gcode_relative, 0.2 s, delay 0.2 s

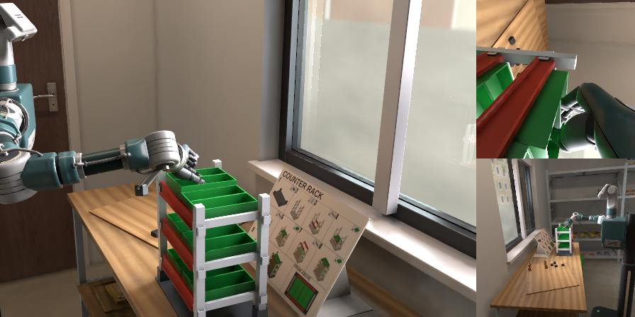R 570 -367 316, 74 26 -62, -30 95 4, 0, tips 15 38 124, 23 52 125, 7 52 125, -10 43 56, -22 42 51. Base. Camera 394 -1628 776, 21 93 -30, 98 -21 2

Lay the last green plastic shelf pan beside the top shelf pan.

G91 G1 X-0.8 Y0.4 Z-2.8 A0.0 B-0.2 C0.0 S0.0
